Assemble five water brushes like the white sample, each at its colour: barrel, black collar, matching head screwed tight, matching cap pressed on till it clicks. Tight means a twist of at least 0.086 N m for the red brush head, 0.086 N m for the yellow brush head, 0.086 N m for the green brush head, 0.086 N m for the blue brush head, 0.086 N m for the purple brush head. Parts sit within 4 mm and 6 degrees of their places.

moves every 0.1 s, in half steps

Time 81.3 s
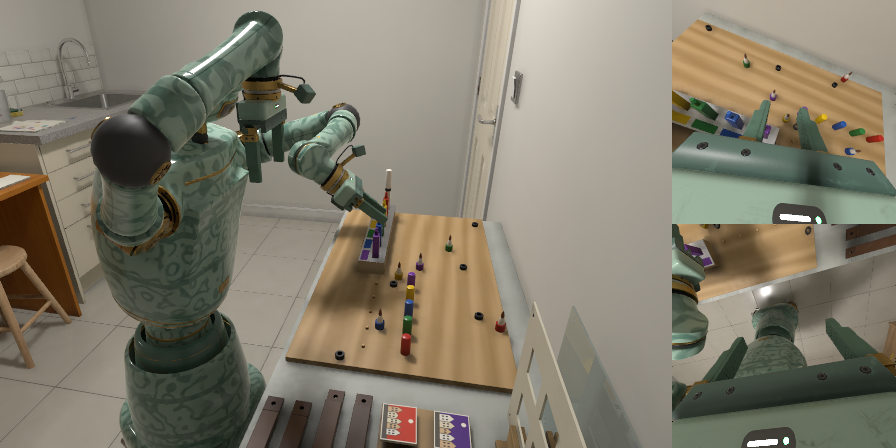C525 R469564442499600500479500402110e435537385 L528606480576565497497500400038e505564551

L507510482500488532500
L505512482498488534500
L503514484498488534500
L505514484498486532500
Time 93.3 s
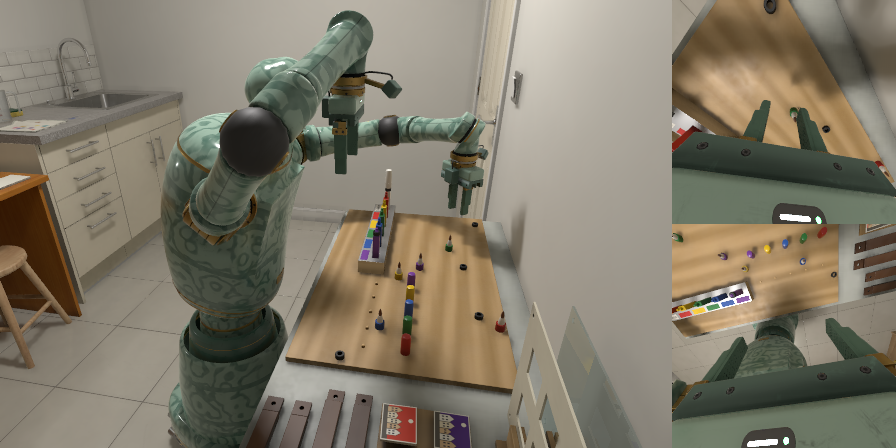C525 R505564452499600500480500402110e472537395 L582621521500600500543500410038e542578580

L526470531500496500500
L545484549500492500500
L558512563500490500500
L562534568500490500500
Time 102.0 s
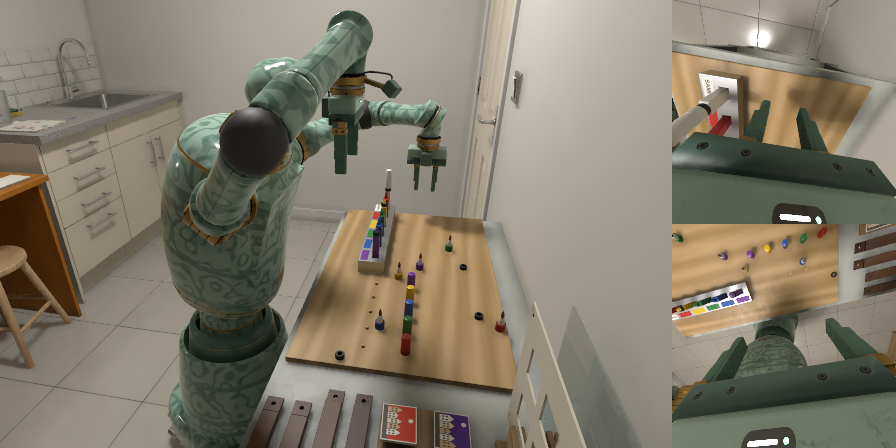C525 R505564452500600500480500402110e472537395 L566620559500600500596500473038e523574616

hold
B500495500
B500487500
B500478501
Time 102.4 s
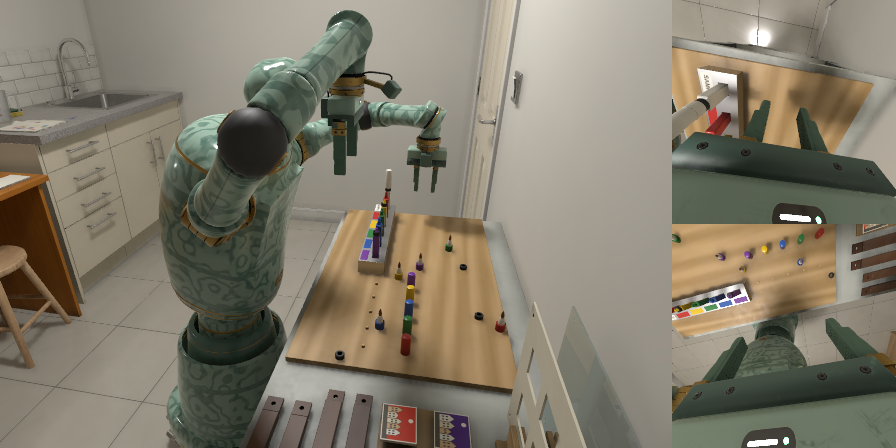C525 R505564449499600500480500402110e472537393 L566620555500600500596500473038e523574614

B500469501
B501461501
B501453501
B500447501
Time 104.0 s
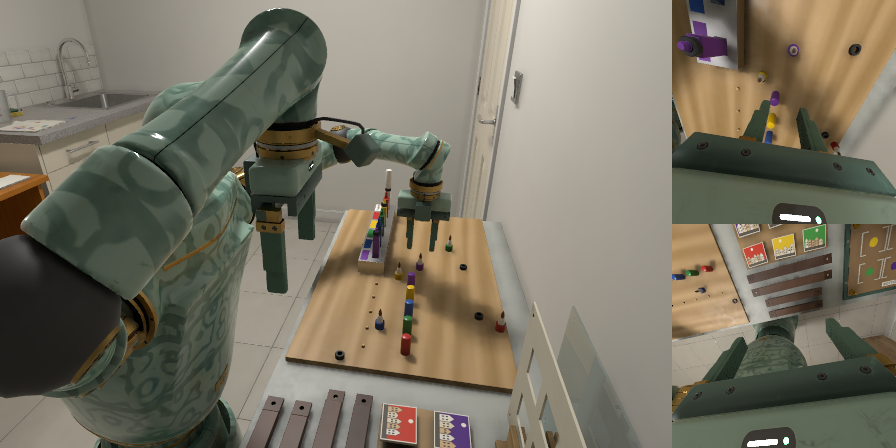C525 R487564358500600501481500402110e455537303 L547619465500600501597500475038e504574524

B500477500
B500486500
hold
hold
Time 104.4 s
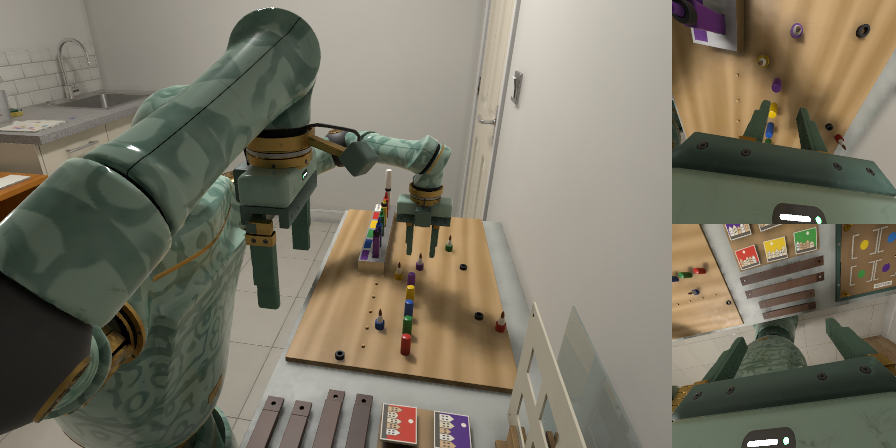C525 R486564353500600500481500402110e454537296 L546620460500600500597500475038e502574518

L504500506 B500500500
L523508517500498500500
L546514531500494500500
L565518546500488500500
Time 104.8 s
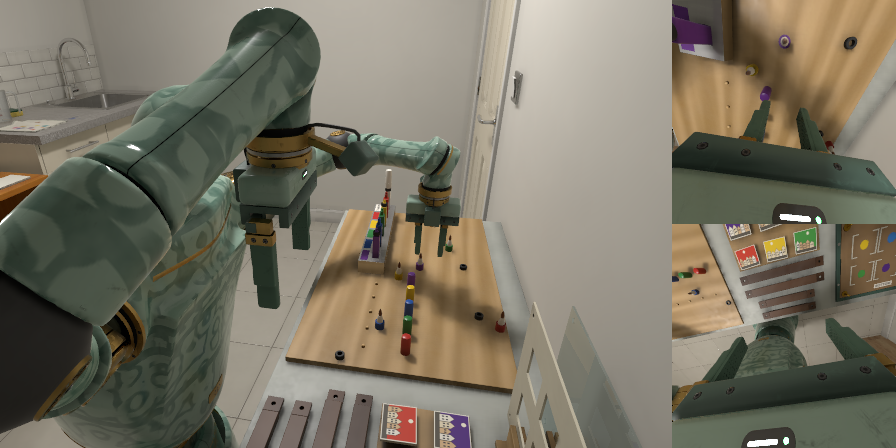C525 R486564353500600500481500402110e454537296 L553622465499600500597501478038e503575517

L578520558500482500500
L582522559500476498500
L582524557500474498500
L573526552500474498500
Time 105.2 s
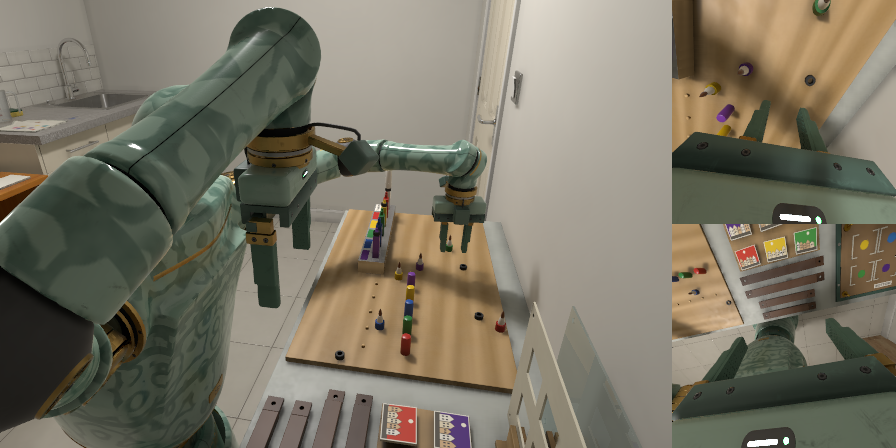C525 R486564353500600500481500402110e454537296 L571627478499600500600501495038e507578513

L563528546500476498500
L544530531500484498500
L523528517502490498500
L508516508
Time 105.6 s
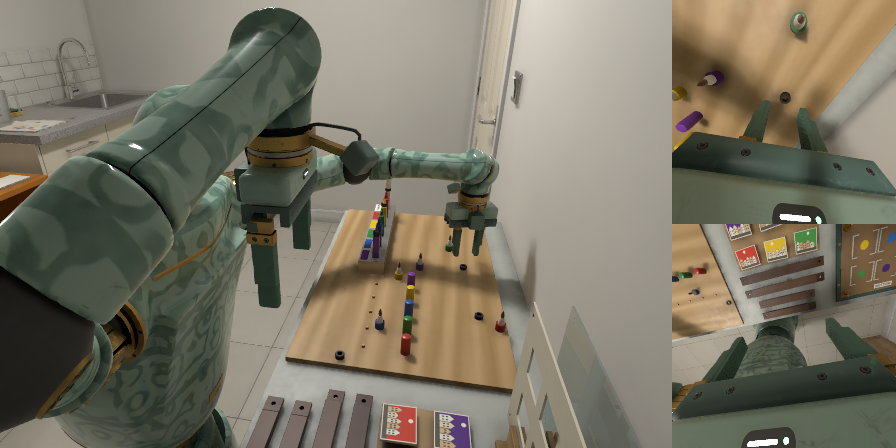C525 R486564353500600500481500402110e454537296 L579634483499600500600501506038e511582508

L502502502
L500498500
hold
hold
L498508502
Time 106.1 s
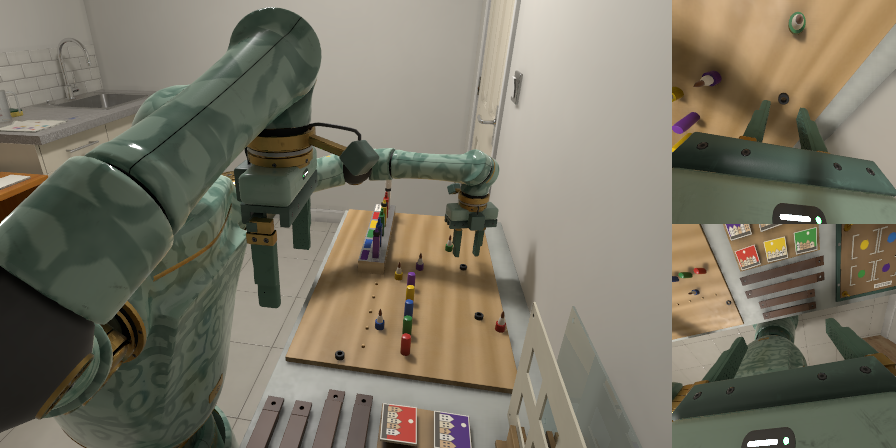C525 R486564353499600500481500402110e454537296 L579634483500600500600500506038e511582508

L498518502
L498522502
L500522500
L500522500
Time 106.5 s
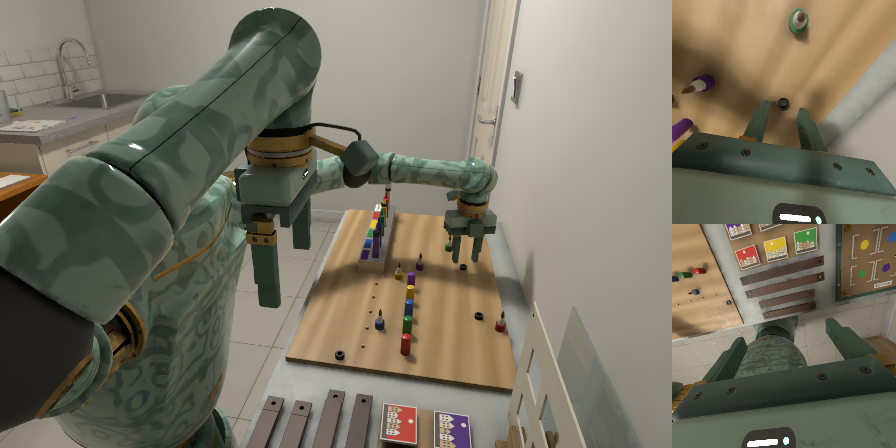C525 R486564353499600500481500402110e454537296 L579638484500600500600500506038e511584508

L498524500
L498520502
L500514500
hold
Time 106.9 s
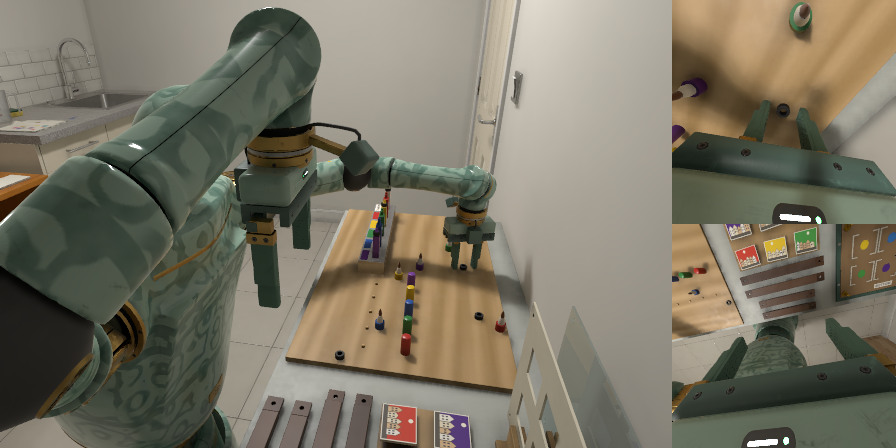C525 R486564353499600500481500402110e454537296 L579643484500600500600500506038e511586508

L498502500
L498498500500500500476
hold
hold
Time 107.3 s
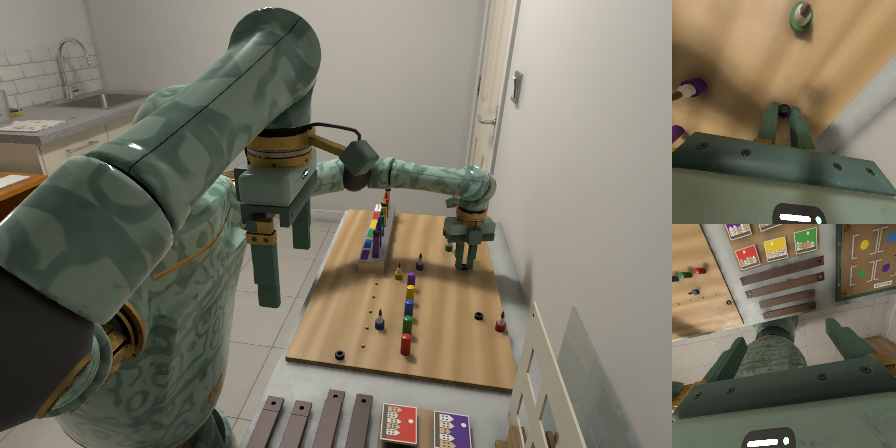C525 R486564353499600500481500402110e454537296 L579643484500600500600500506017e511587508

hold
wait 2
L489474515500494498500
L478450531500488498500
L461442552498480500500
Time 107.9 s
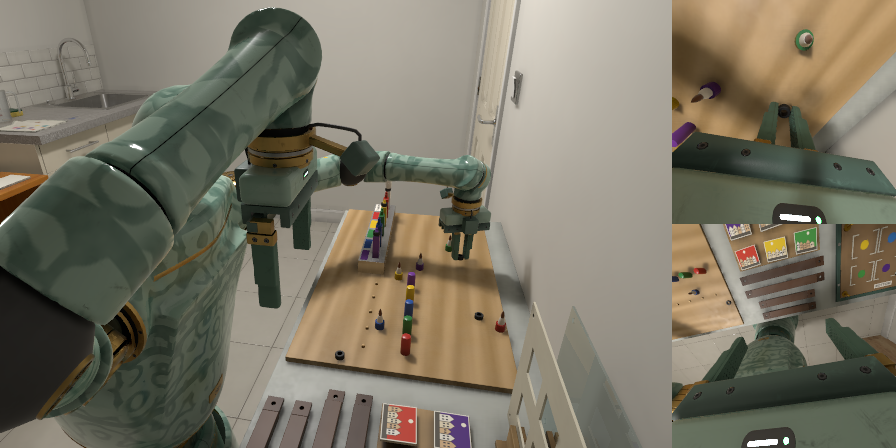C525 R486564353499600500481500402110e454537296 L576636488501600500599499512017e508584512

L446448571498474502500
L441454582500470502500
L439454584500468500500
L439456584500468500500
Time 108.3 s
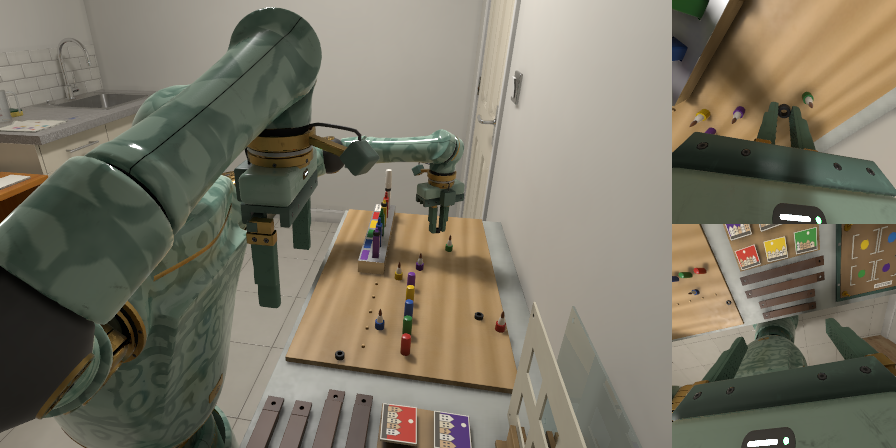C525 R486564353499600500481500402110e454537296 L564626506502600500594498534017e496581525

L437458584500468502500
L437460586498468502500
L437460588498468502500
L437462588500468502500
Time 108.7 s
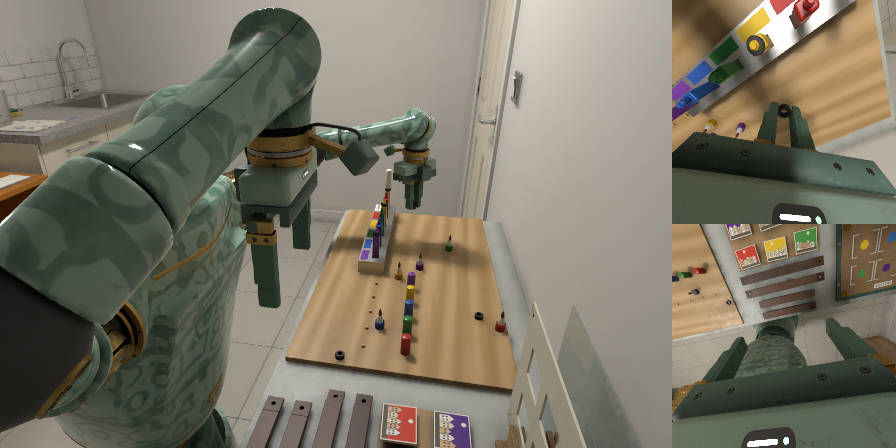C525 R486564353499600500481500402110e454537296 L550617525501600499583499556017e482580535

L437466586502468502500
L441472582500468502500
L446480575500472502500
L459492558500478500500
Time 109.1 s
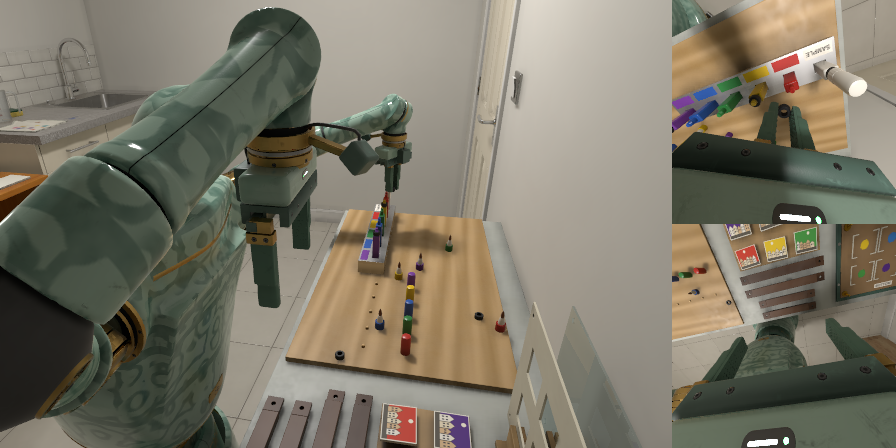C525 R486564353499600500481500402110e454537296 L539612541501600500569500573017e471582540

L472502538500486500500
L487504517
L496502504502498502500
L498500500
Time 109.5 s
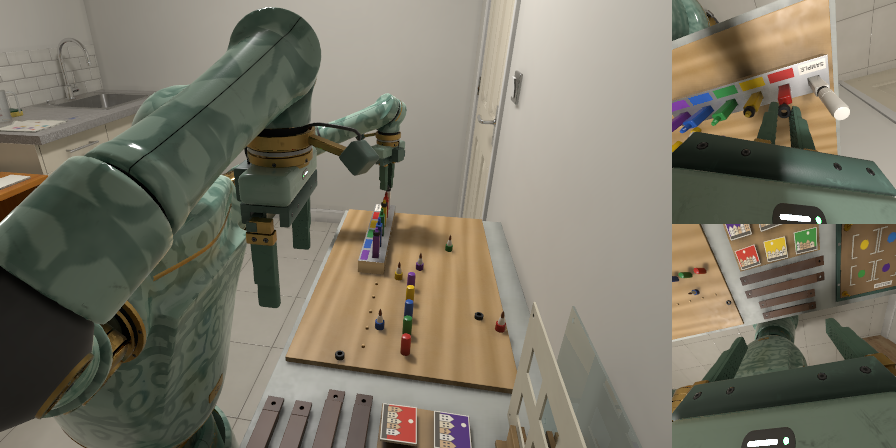C525 R486564353499600500481500402110e454537296 L536612545500600500565500576017e468583541

hold
hold
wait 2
L502502502
L504508502498500498500
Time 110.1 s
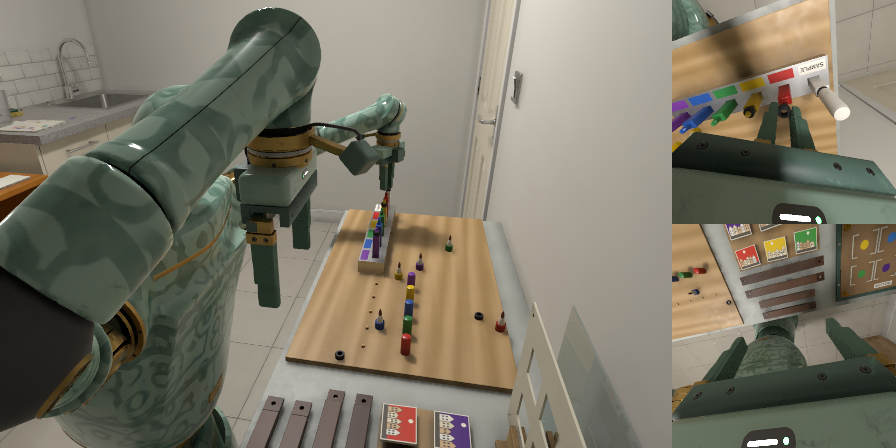C525 R486564353500600500481500402110e454537296 L536613545500600500565500576017e468583541

L502514502
L500516500
L500518500
L498520500
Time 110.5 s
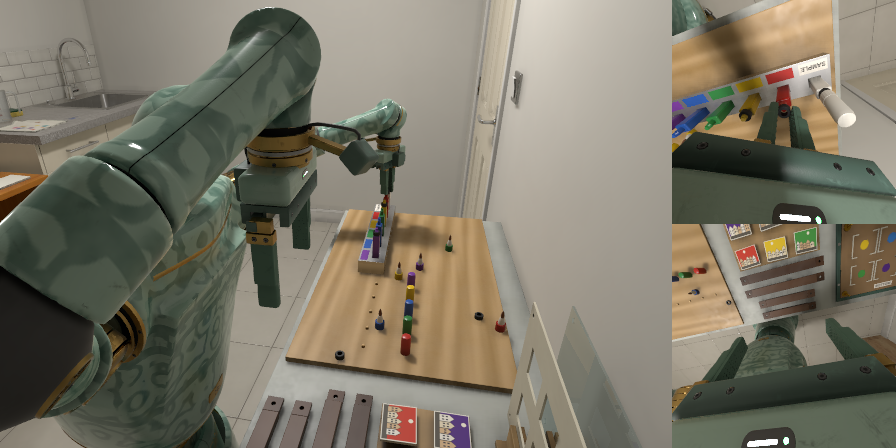C525 R486564353500600500481500402110e454537296 L537616545501600500565500576017e468584541

L498520500
L498518500
L500508500
hold
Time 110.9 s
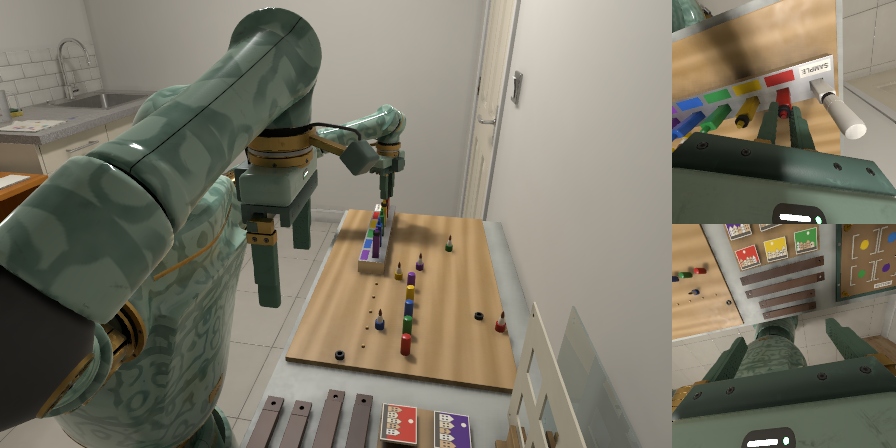C525 R486564353499600500481500402110e454537296 L537620545501600500565500576017e467585541

hold
hold
L500500500500500500521
hold
hold
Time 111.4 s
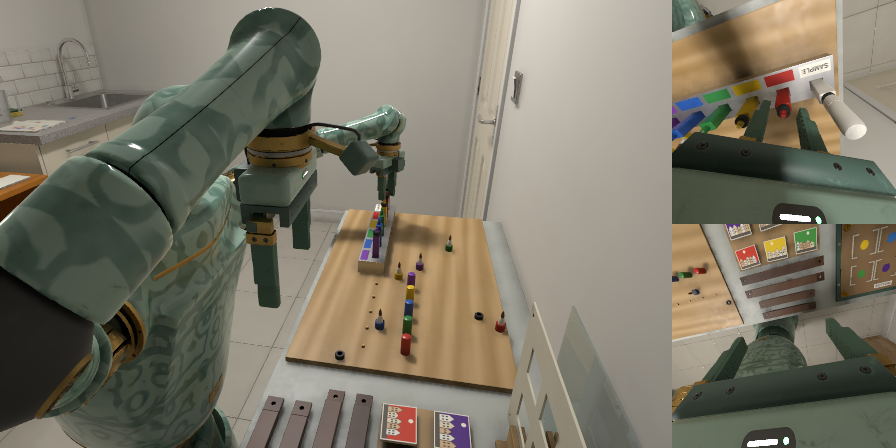C525 R486564353499600500481500402110e454537296 L537620545501600499565500576038e467585541

hold
L498482498
L500450496
L507434476
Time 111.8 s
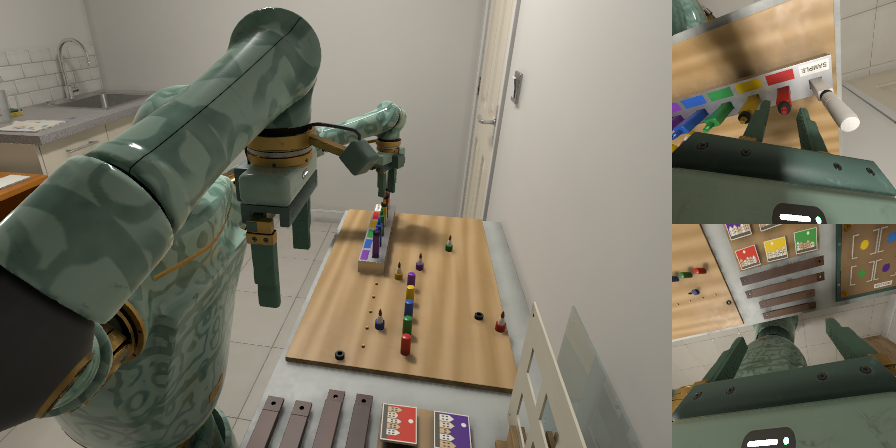C525 R486564353499600500481500402110e454537296 L537617545501600499565500576038e468584541

L519440441
L529462414
Re500500500 L534482402e539474482
L536498398
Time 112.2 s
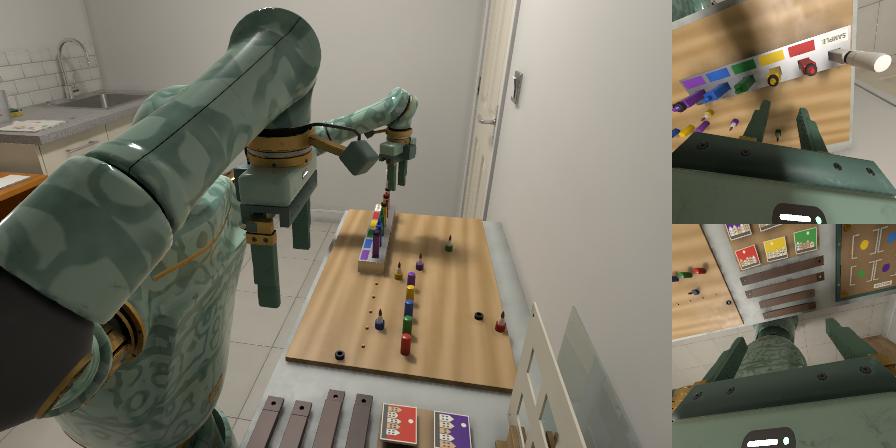C525 R486564353499600500481500402110e454537296 L543607528501600500565500576038e476579538

L534504398
L534512396
L536516398
L536518398
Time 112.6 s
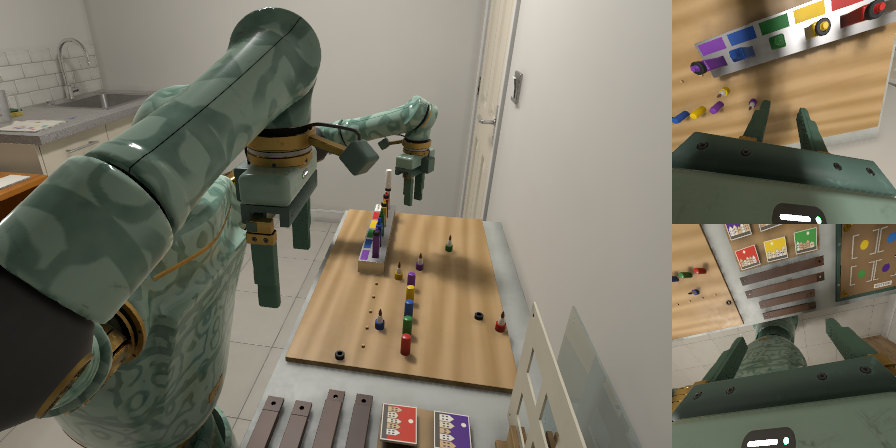C525 R486564353500600500481500402110e454537296 L550609506501600500565499576038e486576532

L534520398
L534522398
L534524400
L536526400500502500500
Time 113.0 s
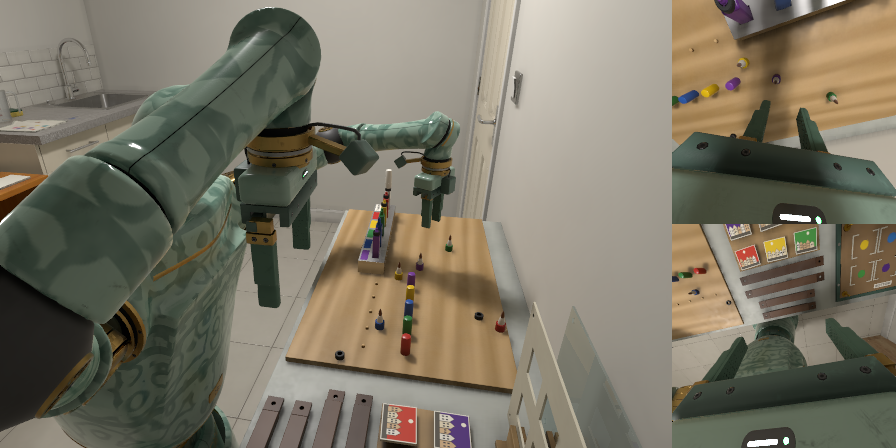C525 R486564353500600500481500402110e454537296 L558614484500600500565500576038e498574522

L536528400
L534530400
L534530400
L534532402
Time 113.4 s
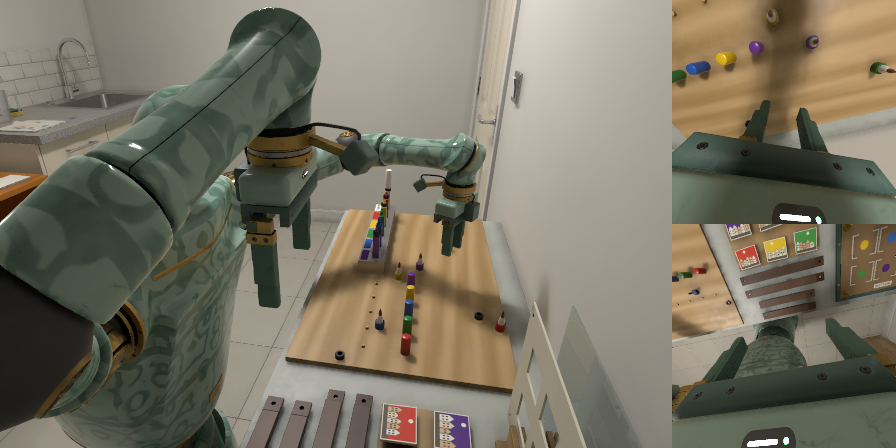C525 R486564353500600500481500402110e454537296 L564620464500600501566500575038e510574508

L534534404
L533538408
L531538414
L524536430
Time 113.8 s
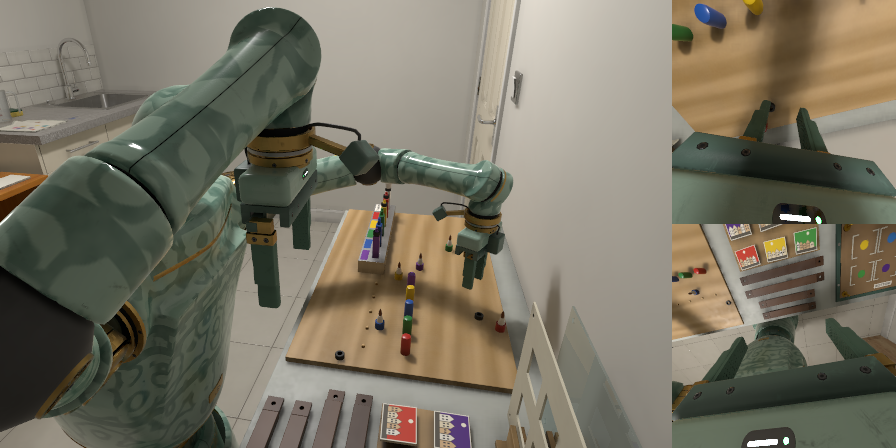C525 R486564353500600500481500402110e454537296 L572629441500600500566500575038e519577491

L517530455
L511522477
hold
hold
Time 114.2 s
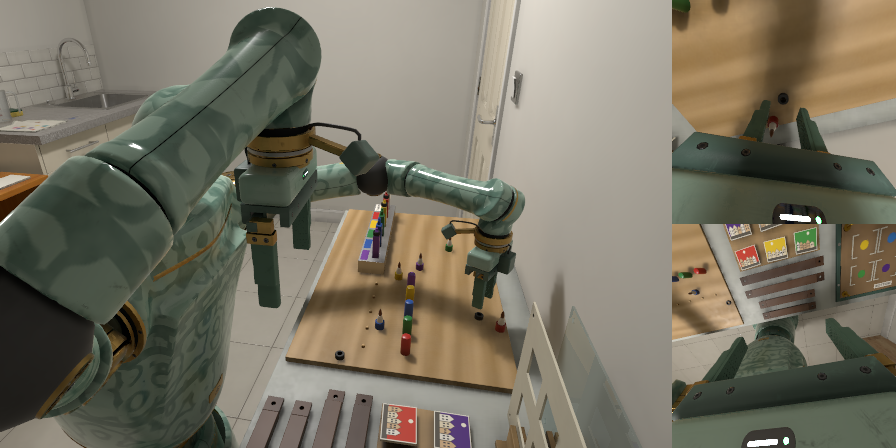C525 R486564353500600500481500402110e454537296 L574633435500600500566500575038e521580484

L500498500
hold
hold
hold
L496508500
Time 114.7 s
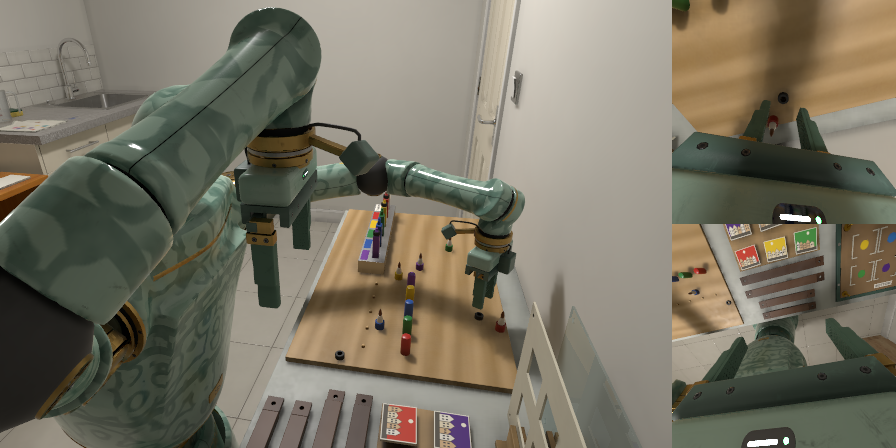C525 R486564353499600500481500402110e454537296 L574634435501600500566500575038e521580484

L494520500
L496524500
L500520500
L500522500
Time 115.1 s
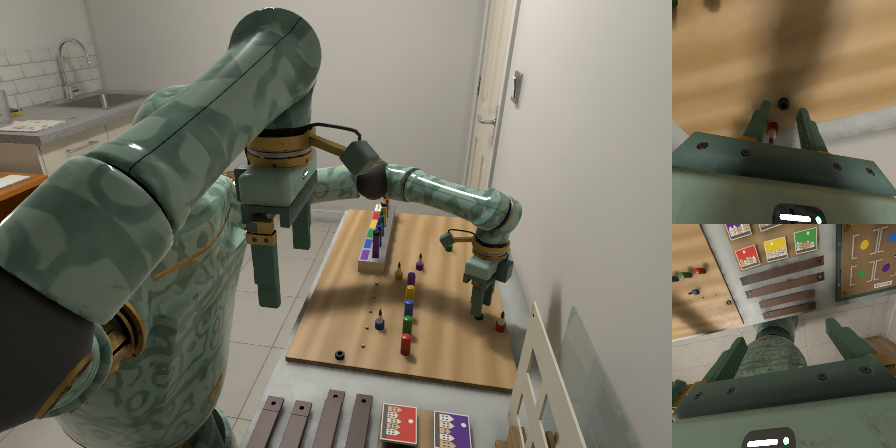C525 R486564353499600500481500402110e454537296 L574639435501600500566500575038e521583485

L498526500
L498522500
L498514500
L500506500
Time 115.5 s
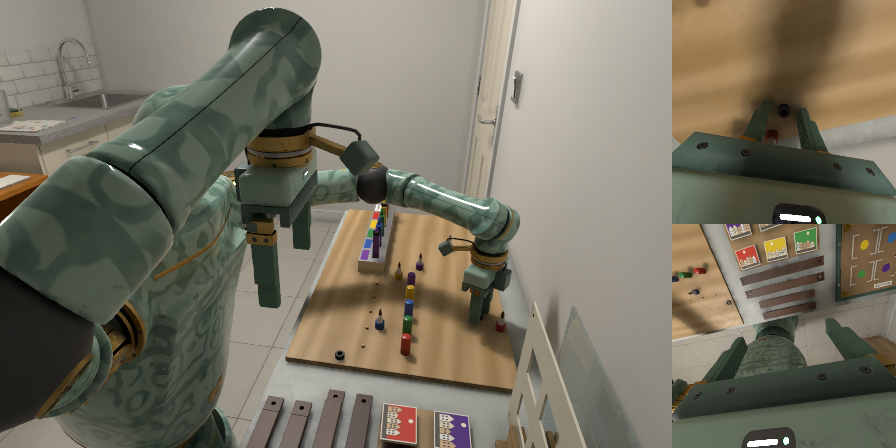C525 R486564353499600500481500402110e454537296 L574643435500600500566500575038e521585485

hold
hold
L498498500500500502476
hold
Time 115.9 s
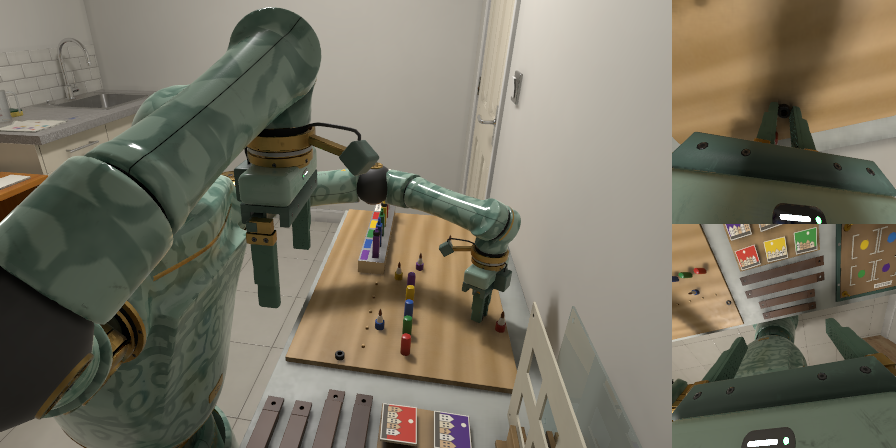C525 R486564353499600500481500402110e454537296 L574643435500600500566500575016e521585485

L498498500500500500500
hold
hold
hold
L494470508e497478510
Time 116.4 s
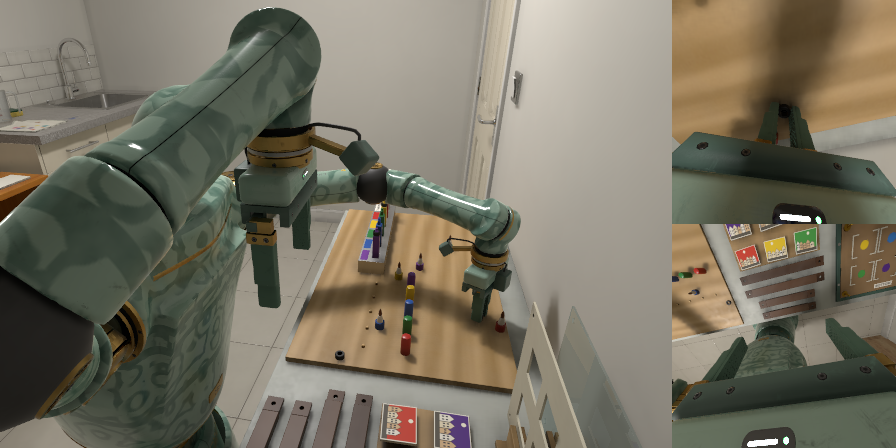C525 R486564353499600500481500402110e454537296 L574643435500600500566500575016e521585485

L487444521e491462525
L473436546
L462444568
L455452583
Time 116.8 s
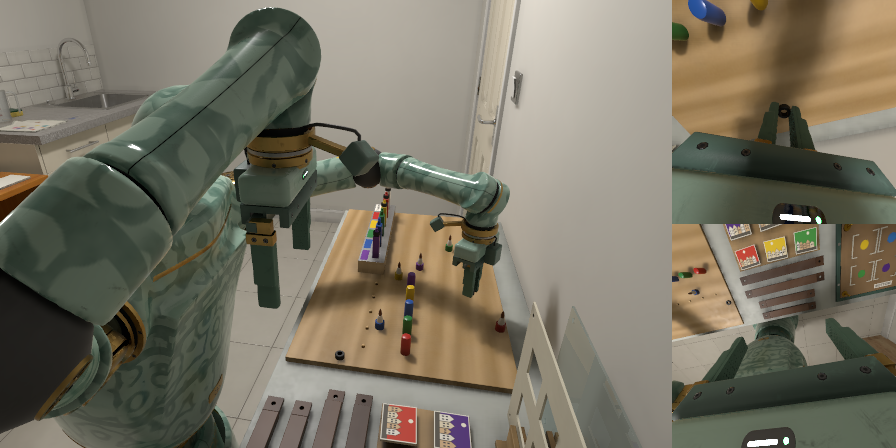C525 R486564353499600500481500402110e454537296 L569631444500600500566500575016e517578495

L451458587
L449462589
L449466589
L449468589
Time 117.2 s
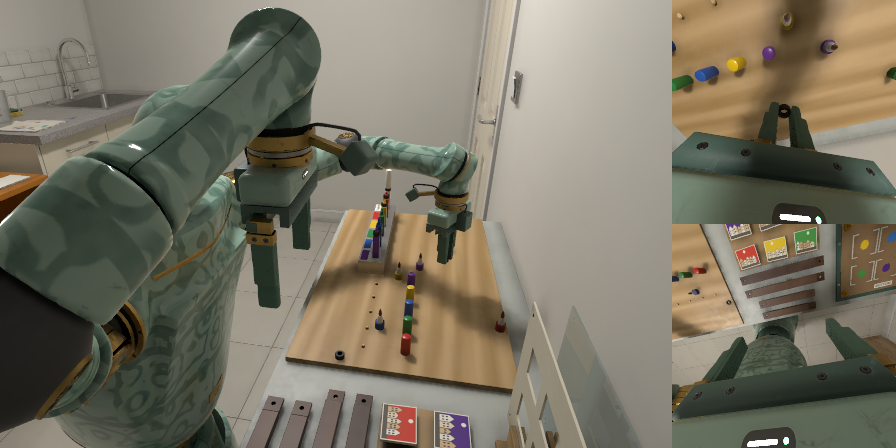C525 R486564353499600500481500402110e454537296 L559623463501600500566500575016e506575513

L449470591
L449472593
L449474591
L449476591
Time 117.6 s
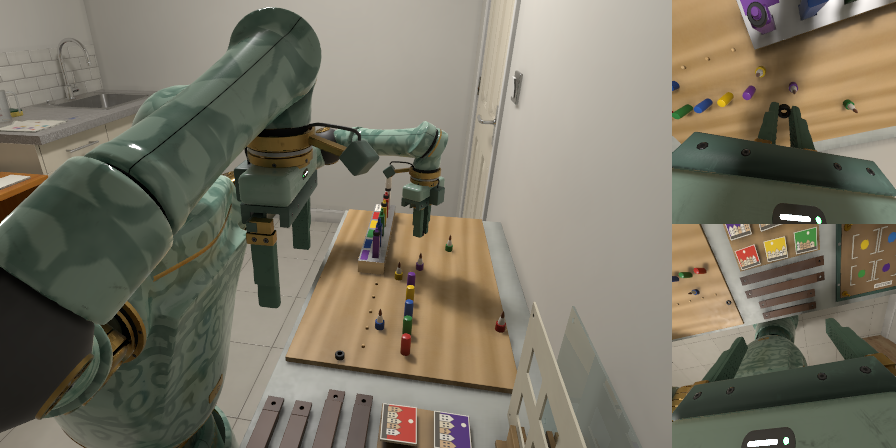C525 R486564353499600500481500402110e454537296 L548616482500600500566500575016e492575527

L449478591
L447482593
L447484593
L451488587
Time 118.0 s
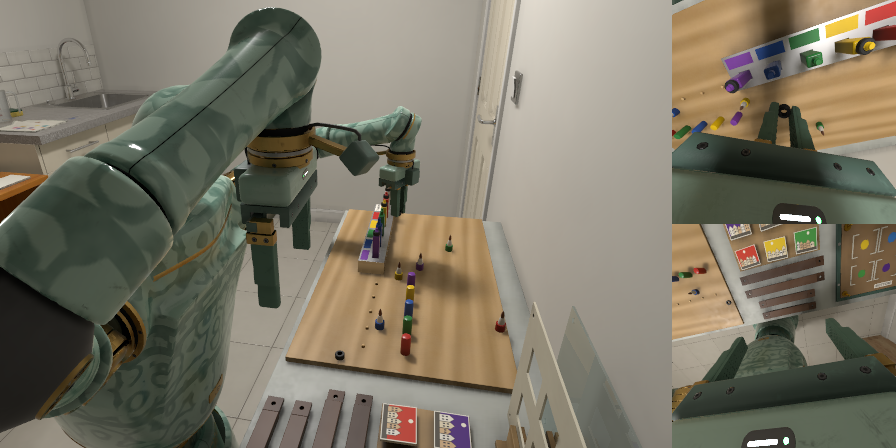C525 R486564353499600500481500402110e454537296 L537612502500600500566500575016e477579537

L458494577
L469502558
L480508537
L489508519
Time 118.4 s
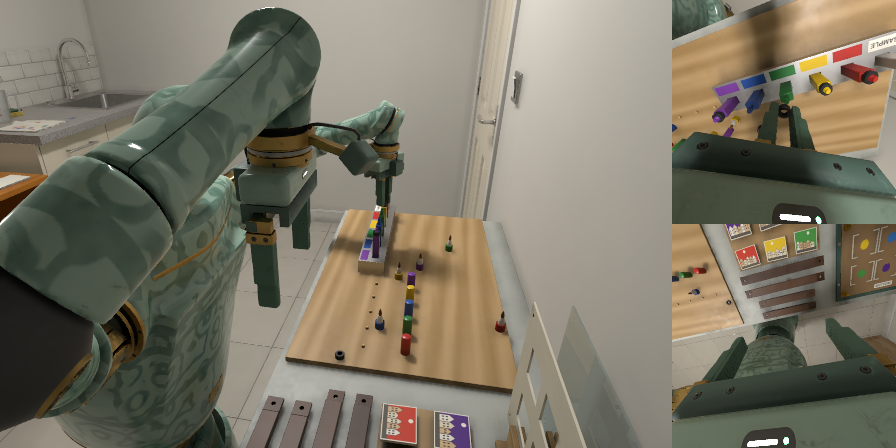C525 R486564353499600500481500402110e454537296 L531612514500600500566500575016e468584541

hold
hold
hold
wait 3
L500502500500500498500
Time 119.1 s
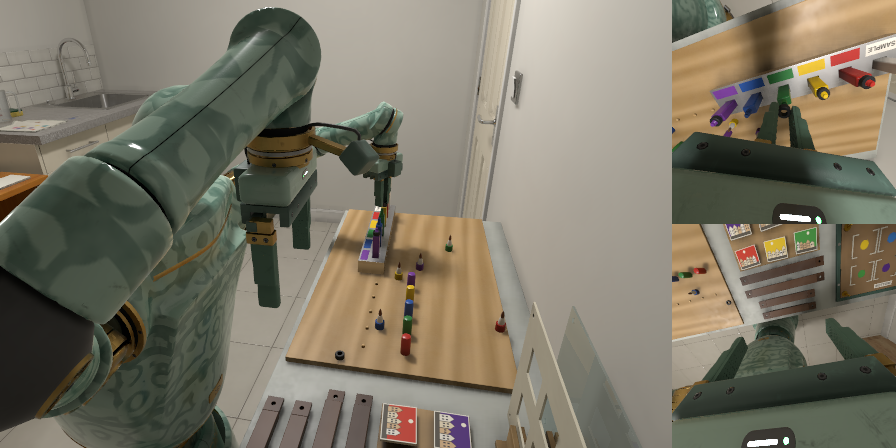C525 R486564353499600500481500402110e454537296 L530613516500600500566500575016e467584541

L500506500
L500512500
L500518500
L500520500
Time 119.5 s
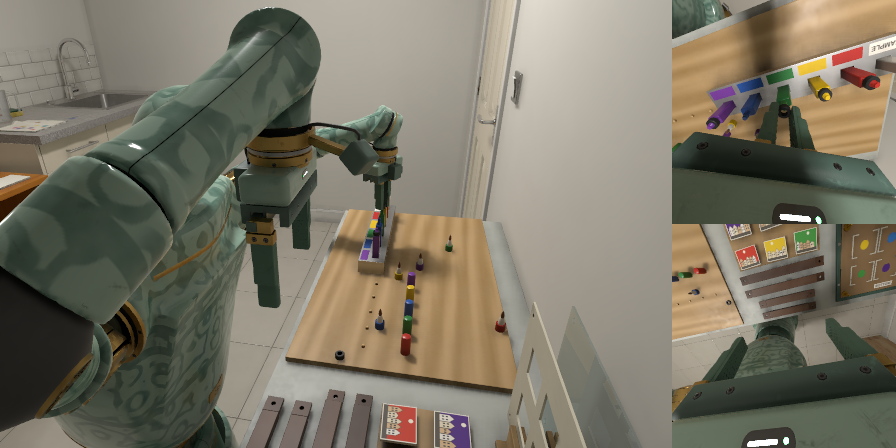C525 R486564353499600500481500402110e454537296 L530615516501600500566500575016e467585541

L498520500
L498518500
L498514500
hold
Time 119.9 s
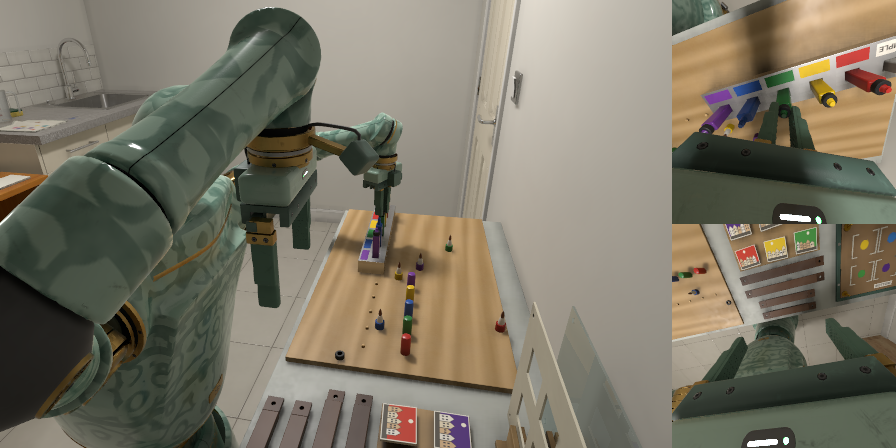C525 R486564353499600500481500402110e454537296 L530620516500600500566500575016e465585541

L500500500
hold
hold
L498500500500500500522
hold
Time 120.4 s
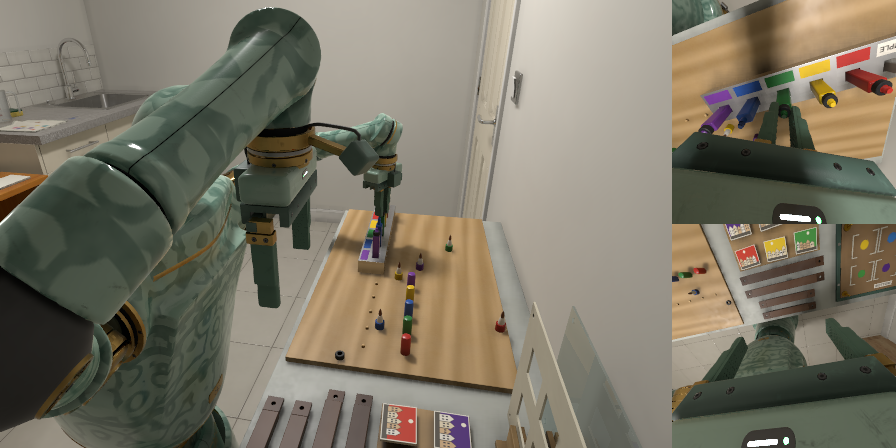C525 R486564353499600500481500402110e454537296 L530620516500600500566500575016e465585541

hold
L500500500
hold
L500500500
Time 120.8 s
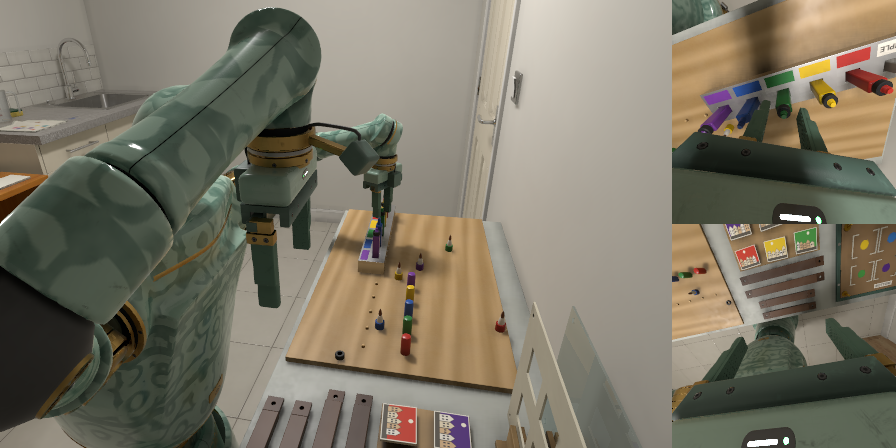C525 R486564353499600500481500402110e454537296 L530620516500600500566500575038e465585541

L500494500
L498466498
L495440490500502500500
L488438461500504500500
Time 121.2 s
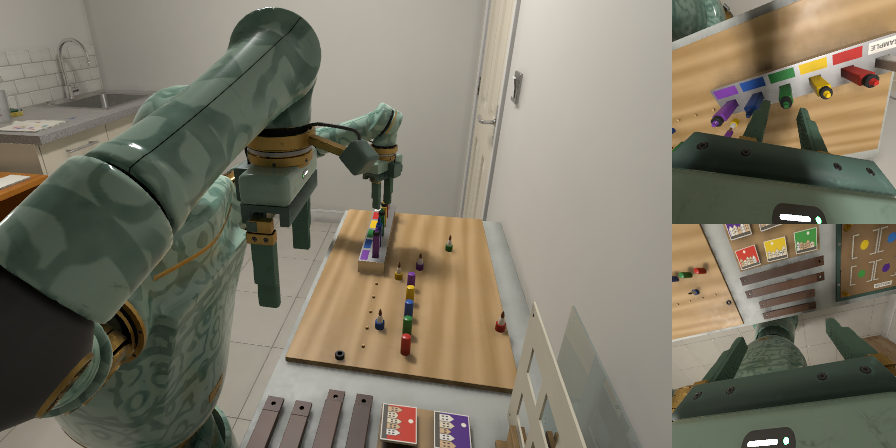C525 R486564353500600500481500402110e454537296 L530611514500600500567500575038e467584541

L480448427500506500500
L475470407500506500500
L472490397500506500500
L472504395498508502500
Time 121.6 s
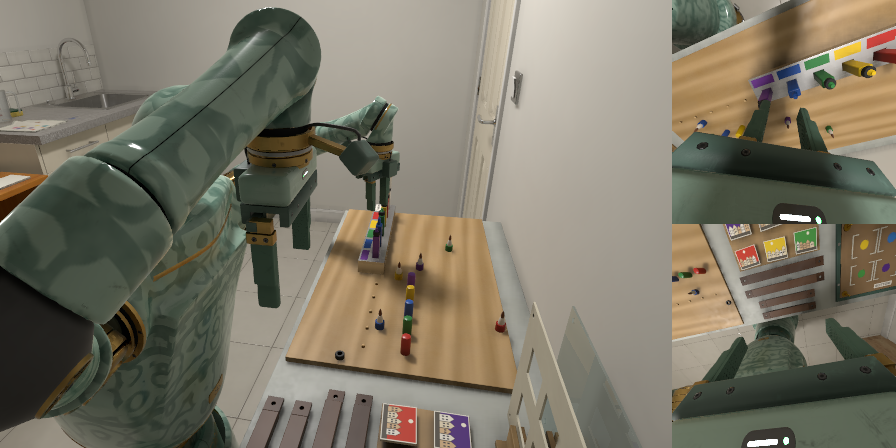C525 R486564353499600500481500402110e454537296 L524606494501600500570499571038e473580539

L472510395498508502500e537474482
L472514397500506500500e539472478
L470518396498508500500e546472469
L472522395498508500500
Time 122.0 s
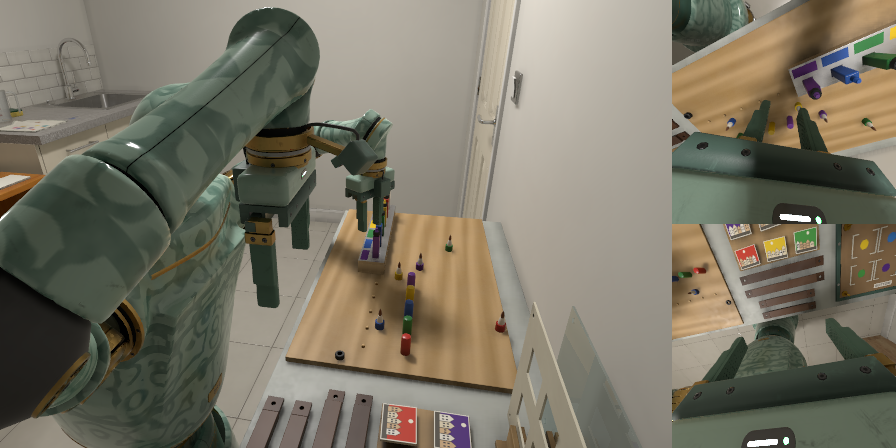C525 R486564353499600500481500402110e454537296 L518610471501600500574499567038e482574534

L474522397498508500500
L472524397498508500500
L470526398498506500500
L472528397498506500500
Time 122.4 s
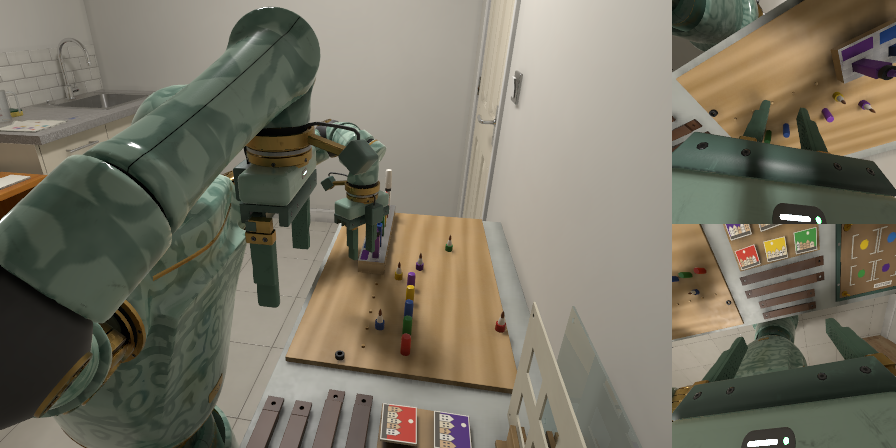C525 R486564353500600500481500402110e454537296 L512615450501600501577499564038e497569522

L474530397498508500500
L474532397498508500500
L472534399498508500500
L472536399498508500500
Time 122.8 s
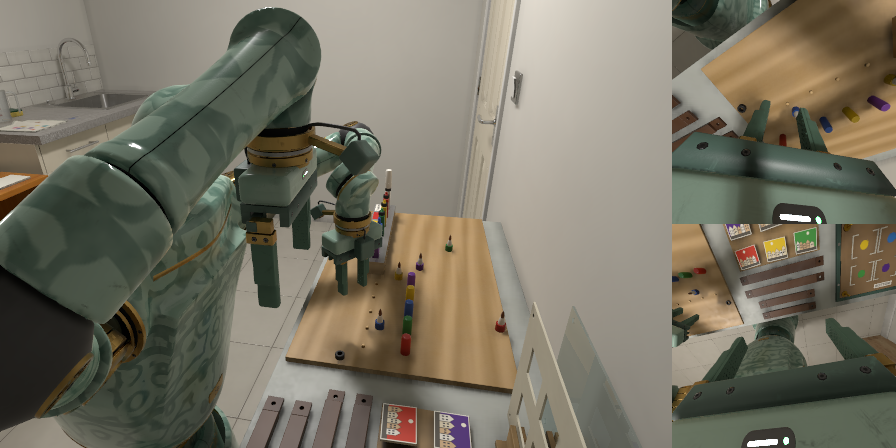C525 R486564353499600500481500402110e454537296 L506622428501600501581499559038e511566502

L474536401496506500500
L477538409496506500500
L479538421498506500500e531526414
L485534443498504500500
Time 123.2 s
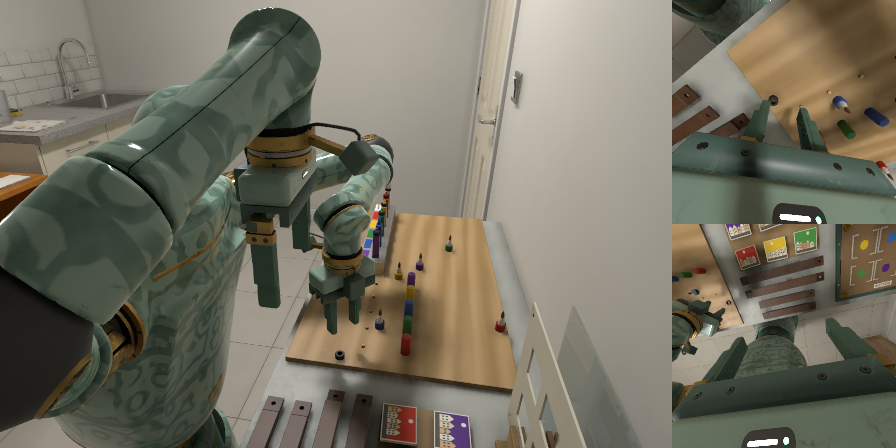C525 R486564353499600500481500402110e454537296 L502630410500600501583499555038e520569481

L490528463
L495516484498502500500
hold
hold
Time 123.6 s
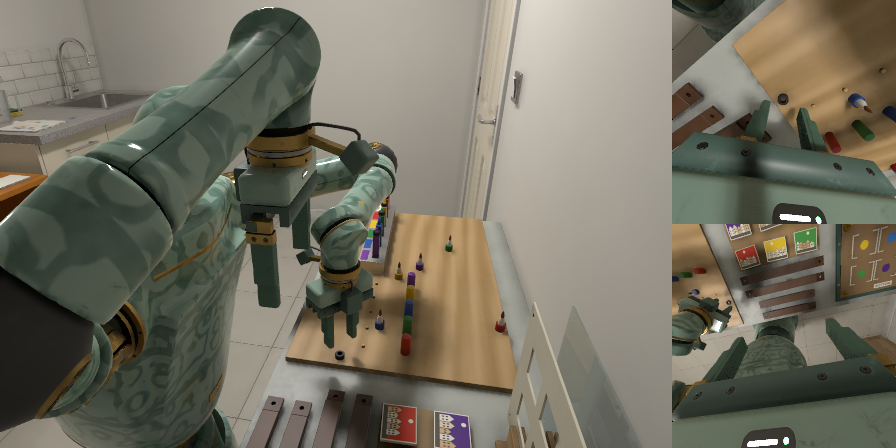C525 R486564353500600500481500402110e454537296 L501633407500600500584500555038e521572476

hold
hold
L498510498
L496520498
L496522500
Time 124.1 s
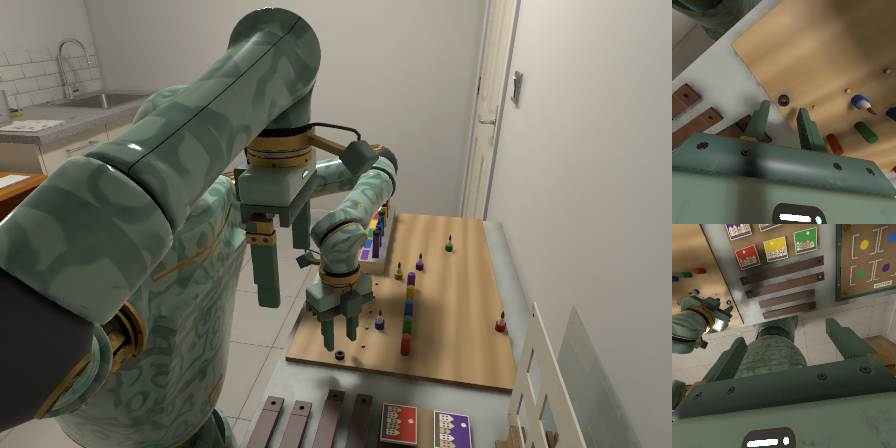C525 R486564353499600500481500402110e454537296 L500635407500600500584500555038e522573476

L498520500
L498522500
L498524500
L498522500
